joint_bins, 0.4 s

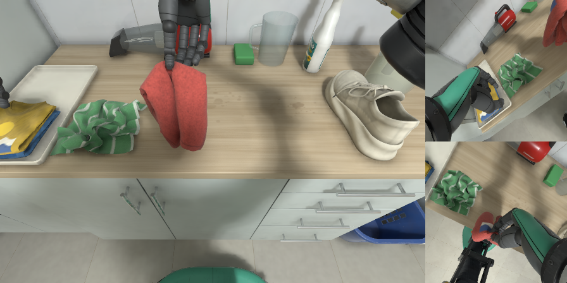R joints 102 9 -73 71 97 -103 72, 456 75 1095, -65 18 -74, 75 -1 -67, 0, tips 13 42 124, 21 56 126, 4 56 125, -13 50 121, -28 52 110. L joints 75 114 -54 134 97 -59 17, 371 363 1060, -1 0 -100, -99 15 1, 17, tips 15 -24 124, 15 -69 125, 7 -43 74, -10 -40 66, -21 -39 60. Torso joints 249. Base. Head 0 46. Camera 131 0 1293, 60 0 -80, 0 -100 0

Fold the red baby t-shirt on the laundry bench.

133 140 118 156 142 137 144 0 128 128 128 128 128 128 128 128 128 128 128 128 128 128 128 128 128 128 128 128 128 128 44 128 128 128 128 128 128 128 128 128 128 128 128 128 128 128 128 128 128 128 128 128
